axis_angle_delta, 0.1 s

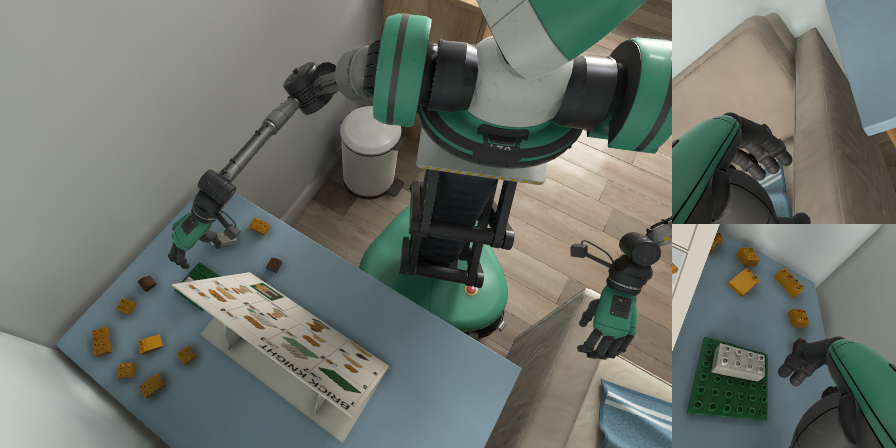R 320 -625 800, 1 -3 -100, 69 -72 3, 73, tips 15 3 124, 24 91 125, 7 91 125, -10 40 64, -22 40 59. L 352 269 814, 16 -3 -99, -98 9 -17, 46, tips 15 -17 124, 21 -77 125, 4 -78 125, -12 -78 122, -27 -80 109. Base. Camera 670 -171 1782, -44 -13 -89, -20 98 -4

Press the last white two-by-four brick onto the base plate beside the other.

right position: -5.3 0.7 -0.4; rotation: 0.03 0.01 -1.00 16.0; gripper: 7.8; thumb: 0.0 -0.3 0.0; index: 0.0 0.2 0.0; middle: 0.0 0.2 0.0; ring: 0.0 0.0 0.1; little: 0.0 0.0 0.0
left position: 0.0 0.0 0.0; gripper: 4.6; thumb: 0.0 0.0 0.0; index: 0.0 0.0 0.0; middle: 0.0 -0.1 0.0; ring: 0.0 0.0 0.0; little: 0.0 0.0 0.0
base: 0.0 0.0 0.0
